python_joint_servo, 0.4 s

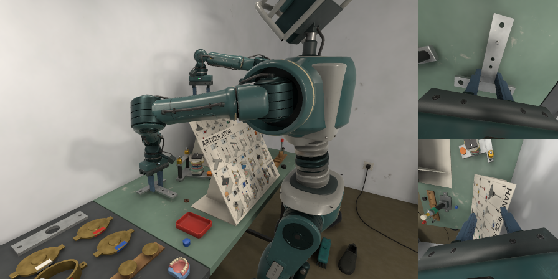R joints 102 28 -90 69 -82 100 -72, 559 -177 327, -1 -1 -100, 92 40 -1, 54. L joints 83 32 -115 76 -89 61 -136, 517 203 28, -1 0 -100, 3 100 0, 31. Torso joints 488. Base. Camera -141 768 510, 54 -78 -32, -82 -57 -1
right.servo_j([1.783, 0.491, -1.565, 1.209, -1.437, 1.746, -1.249])
right.gripper.move(0.054)
left.servo_j([1.451, 0.552, -2.010, 1.331, -1.549, 1.065, -2.374])
left.gripper.move(0.031)
torso.move(0.488)
base.move(0.000, 0.000, 0.000)

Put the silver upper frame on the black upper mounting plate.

right.servo_j([1.781, 0.492, -1.566, 1.211, -1.438, 1.744, -1.248])
left.servo_j([1.633, 0.534, -1.983, 1.474, -1.469, 1.204, -2.170])
left.gripper.move(0.000)
torso.move(0.489)
